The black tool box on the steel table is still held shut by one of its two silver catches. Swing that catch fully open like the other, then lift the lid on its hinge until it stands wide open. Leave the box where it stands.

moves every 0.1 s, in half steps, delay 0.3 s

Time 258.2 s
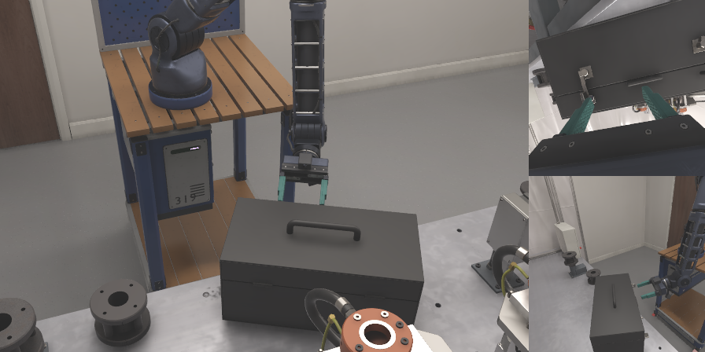C535 R524709516488526404599500487086e516572601

R453514501
R453524501
R457534502
R467540502
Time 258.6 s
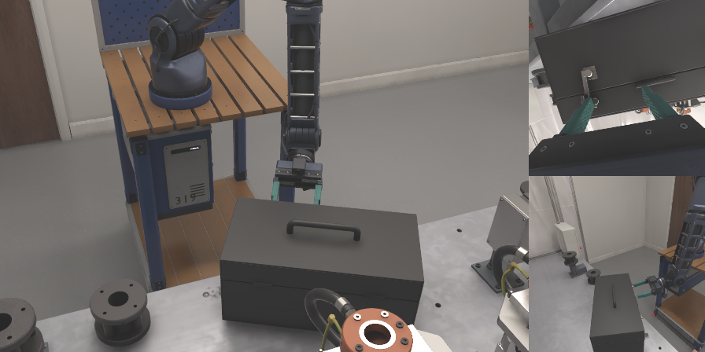C535 R519710513488526404599500487086e515573599

R475542501
R484538501
R489528502
R496518501
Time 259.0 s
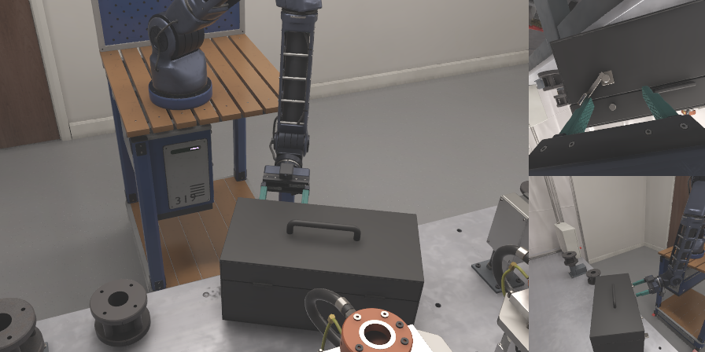C535 R512714513488526404599500487086e515576595

hold
hold
R519496508498500500500
R542488512492500500500
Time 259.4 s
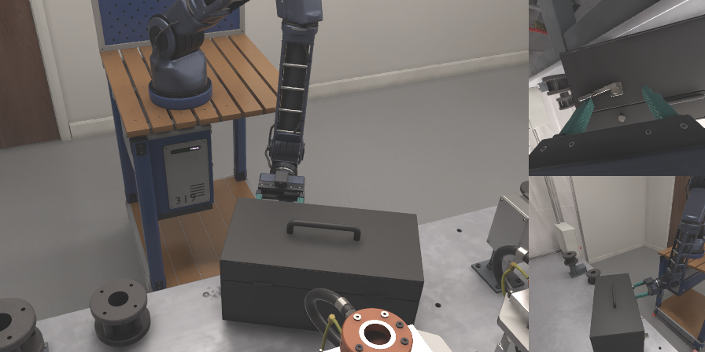C535 R510719514488526404599500487086e517581592

R575476513485500501500
R597466503479500502500
R610462491477500502500
R610460481477500502500
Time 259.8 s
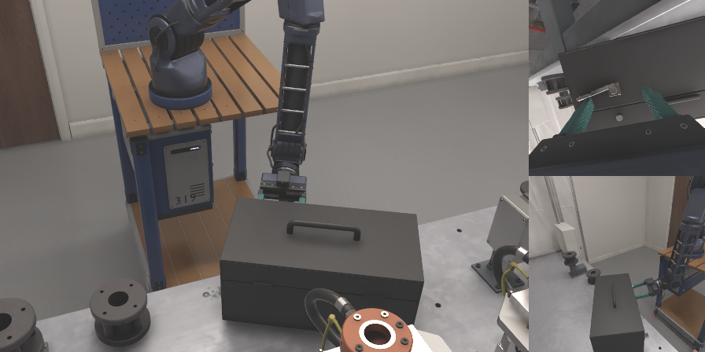C535 R511719514488525404599500487086e519581593

R592466477479500502500
R569472479483500503500
R540484485
R520492494
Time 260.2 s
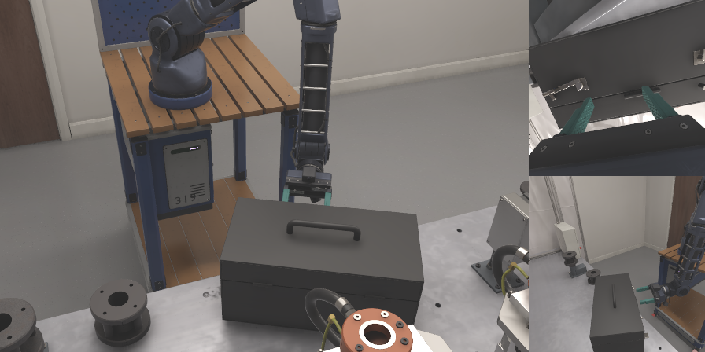C535 R526714514487514402599500487086e526584599

hold
hold
hold
R498500487
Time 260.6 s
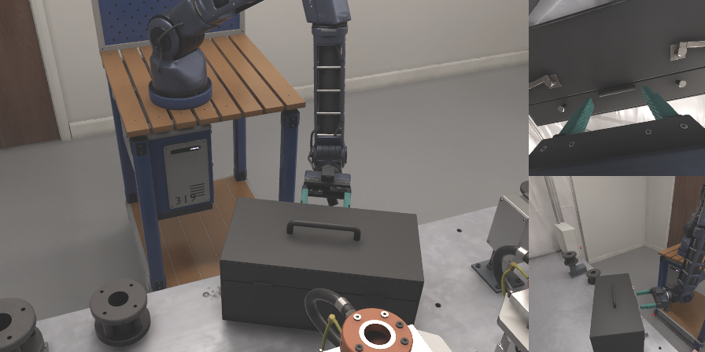C535 R538710511487505401599500487086e529587601

R496500477500500500492
R496502471
R496500477
R498500487
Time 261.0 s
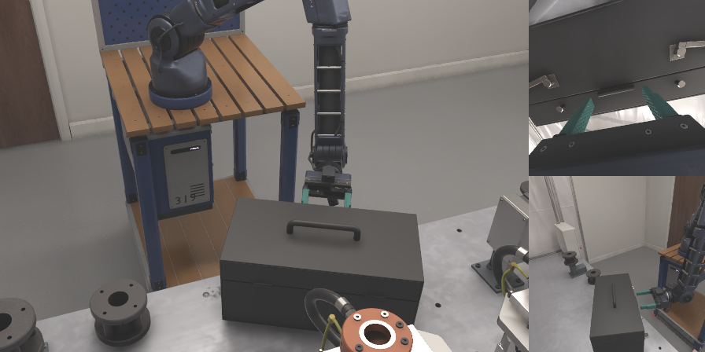C535 R538710510487505401599500487086e529587601

hold
hold
R500500500500500500489
hold
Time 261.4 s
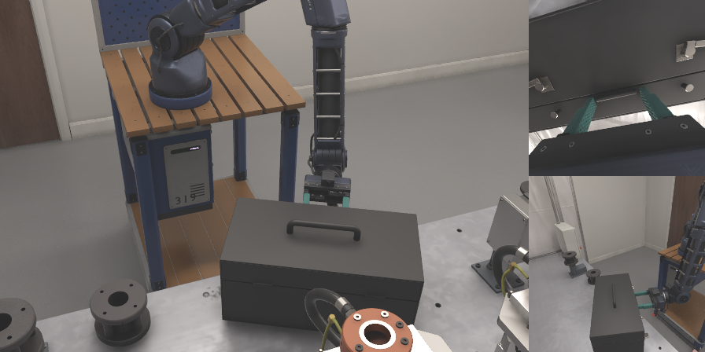C535 R537710506487505401599500487078e529588599

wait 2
R500490500500500500496
R500472498502500498500
R499444494504500499500
R498416489508500500500
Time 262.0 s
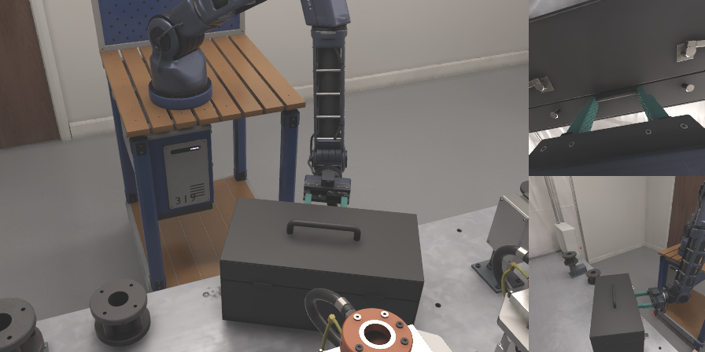C535 R537710506487505401599500487070e529588599

R498394479511500498500
R496378467511500498500
R493374452511500498500
R492374437511500498500
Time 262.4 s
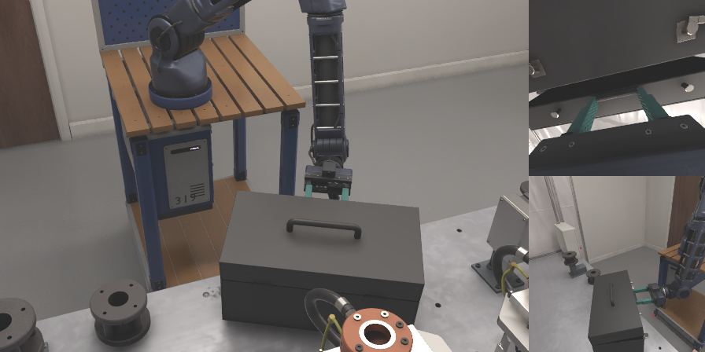C535 R537701505487509401599500487070e524581601

R490380425513500498500
R489388412513500498500
R486400402513500498500
R486410391511500498507
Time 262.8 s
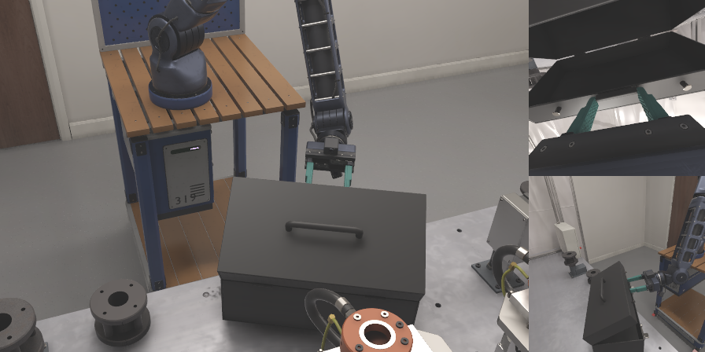C535 R536682497487516402599500487070e511565606

R484424383511500498506
R483438377511500498500
R482454372511500498500
R482468372511500498500
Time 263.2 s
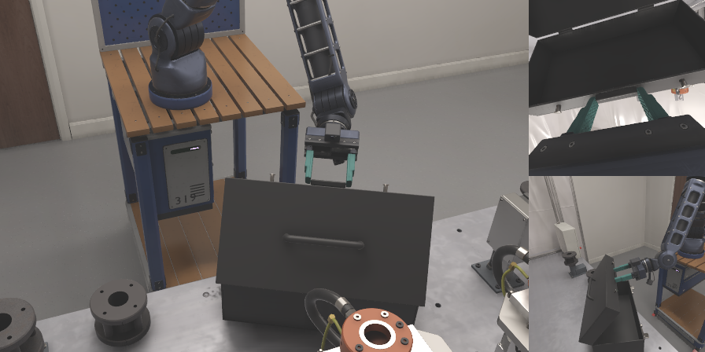C535 R534667483487523403599500487070e499557607

R484482375511500498500
R484494381508500500500
R486504393508500500500
R488510406506500499500
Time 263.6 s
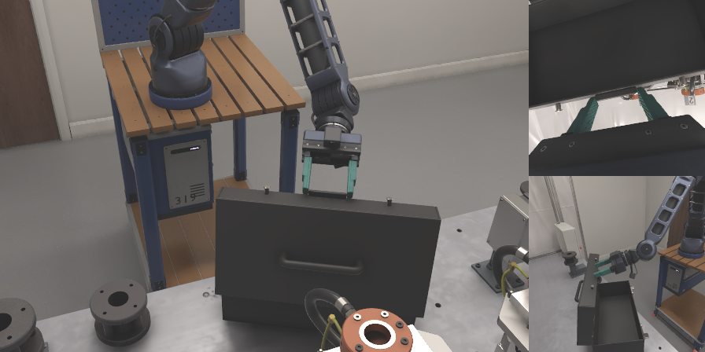C535 R531658460488531406599500487070e495557601

R490512427506500499500
R492512446
R494508466502500500516
hold
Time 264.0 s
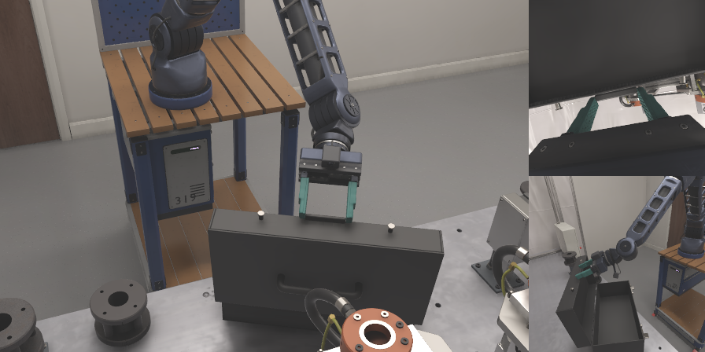C535 R529658444488536407599500487070e495564591

hold
R498500498
hold
hold
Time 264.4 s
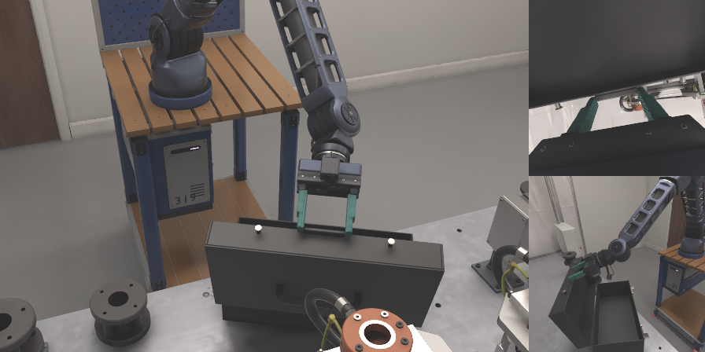C535 R528660437488538408599500487070e495567587

hold
hold
R504492523
R507480548
R513466582
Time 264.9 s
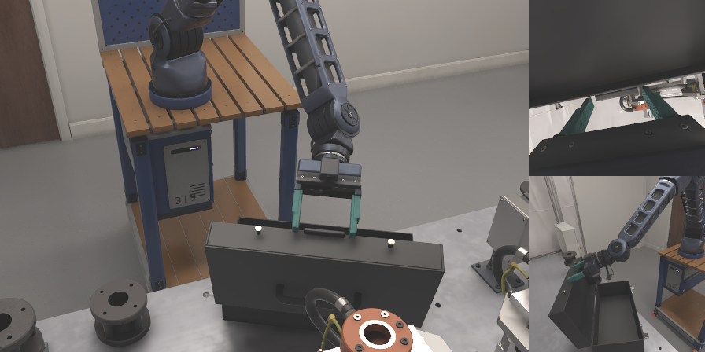C535 R528660437488537408599500487086e495568586

R514458605
R518452620
R515450621
R514456609
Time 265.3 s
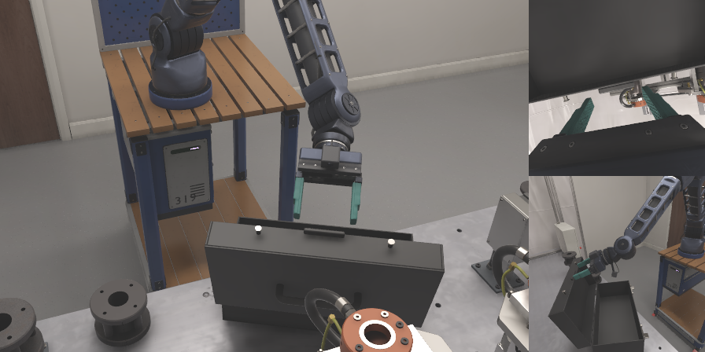C535 R529657445488537408599500487086e494564591

R510464587
R506478554
hold
hold
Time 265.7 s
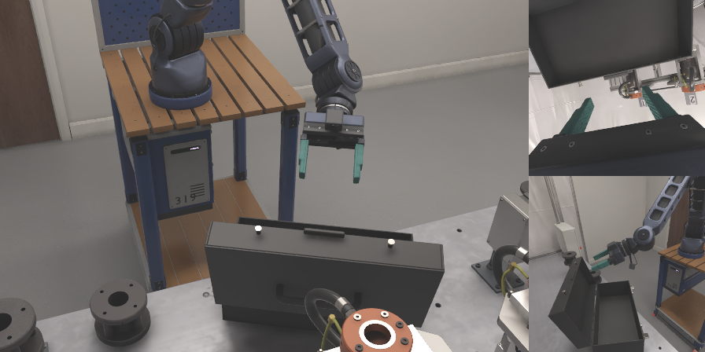C535 R532650462488537408599500487086e491553604

hold
hold
hold
hold
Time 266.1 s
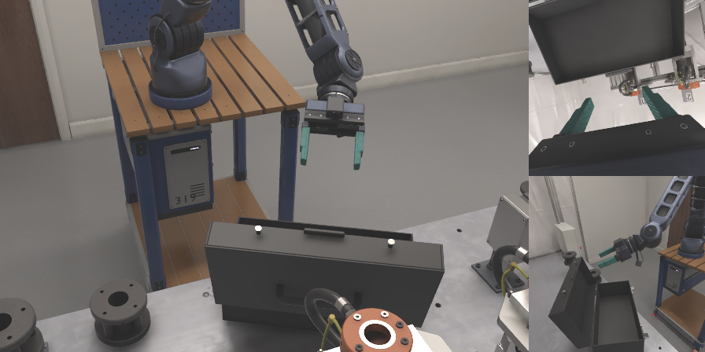C535 R532647469488537408599500487086e489550609

hold
hold
hold
hold
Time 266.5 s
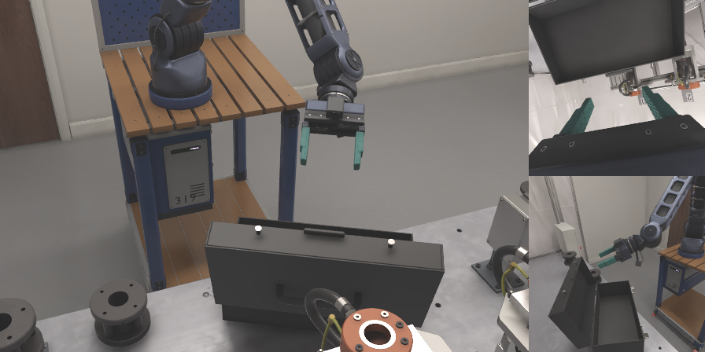C535 R532647469488537408599500487086e489550609

hold
hold
hold
hold
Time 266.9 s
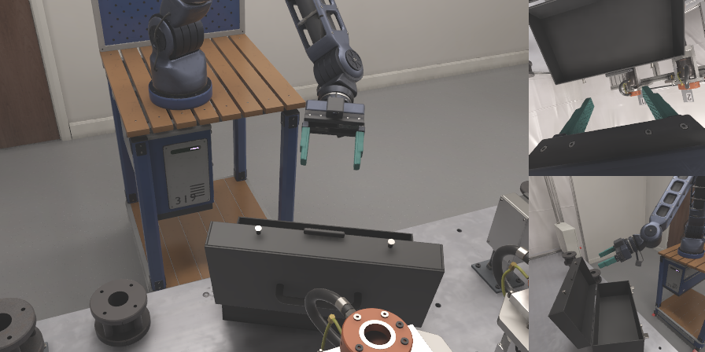C535 R532647469488537408599500487086e489550609

done
